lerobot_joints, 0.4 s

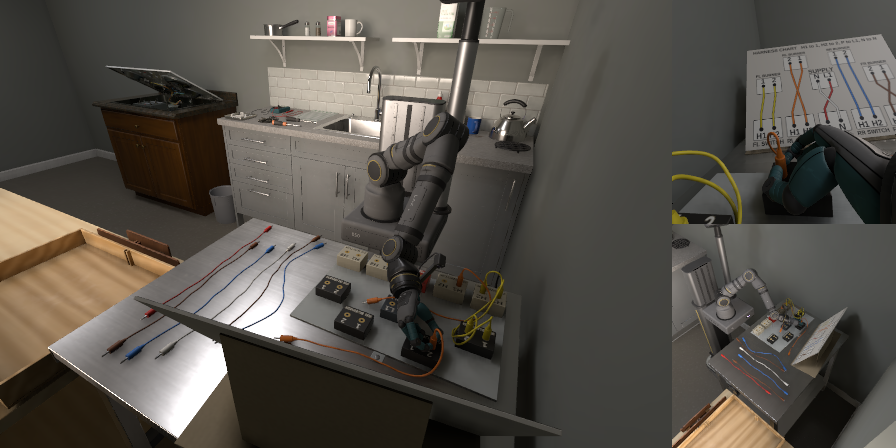R joints -62 49 -43 109 -12 -44 98, 566 290 133, 32 77 -55, 95 -25 20, 3, tips 20 28 89, 15 49 91, 5 38 52. Torso joints 547. Base. Camera 1021 322 621, -78 -40 -49, -47 88 1
{"j1.pos": -62.4, "j2.pos": 49.4, "j3.pos": -43.0, "j4.pos": 109.3, "j5.pos": -11.9, "j6.pos": -43.7, "j7.pos": 97.9, "grip.pos": 4, "thumb_x.pos": 20.4, "thumb_y.pos": 28.3, "thumb_z.pos": 89.0, "index_x.pos": 15.3, "index_y.pos": 49.2, "index_z.pos": 91.4, "middle_x.pos": 5.5, "middle_y.pos": 38.3, "middle_z.pos": 52.4, "t1.pos": 547.2, "forward.pos": 0.0, "left.pos": 0.0, "turn_left.pos": 0.0}

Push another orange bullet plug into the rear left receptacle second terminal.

{"j1.pos": -62.3, "j2.pos": 49.6, "j3.pos": -42.9, "j4.pos": 109.2, "j5.pos": -11.8, "j6.pos": -43.7, "j7.pos": 98.0, "grip.pos": 17, "thumb_x.pos": 15.7, "thumb_y.pos": 21.0, "thumb_z.pos": 90.6, "index_x.pos": 14.3, "index_y.pos": 56.0, "index_z.pos": 91.3, "middle_x.pos": 5.5, "middle_y.pos": 36.7, "middle_z.pos": 58.0, "t1.pos": 547.5, "forward.pos": 0.1, "left.pos": 0.0, "turn_left.pos": 0.0}
